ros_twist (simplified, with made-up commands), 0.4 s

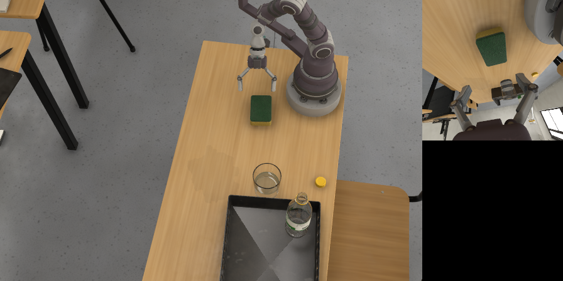R 174 -70 117, 36 39 -85, -75 67 0, 85. Camera 827 681 1546, -27 -43 -86, -78 62 -6

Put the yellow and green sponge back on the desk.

finished: true
